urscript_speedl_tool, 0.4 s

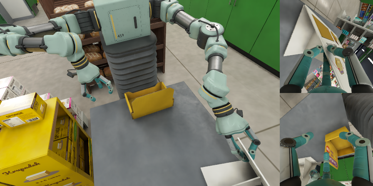R -224 441 438, 20 98 -4, 66 -10 75, 76, tips 0 -46 146, 40 23 147, -40 23 147. L 293 505 157, 34 59 -73, 86 -50 0, 0, tips 0 11 146, 5 -3 147, -6 -3 146. Base. Camera 640, -8 73 68, 99 10 0

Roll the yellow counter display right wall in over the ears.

speedl(in_tool([0.000, 0.000, 0.000, 0.00, 0.00, 0.00]), a=5) # right
rq_move(118) # right
set_thumb([0.000, 0.000, 0.000]) # right
set_index([0.000, 0.000, 0.000]) # right
set_middle([0.000, 0.000, 0.000]) # right
speedl(in_tool([-0.008, -0.077, -0.056, -0.10, 0.08, -0.09]), a=5) # left
rq_move(245) # left
set_thumb([0.000, 0.000, 0.000]) # left
set_index([0.000, 0.000, 0.000]) # left
set_middle([0.000, 0.000, 0.000]) # left
set_base([0.000, 0.000, 0.000])
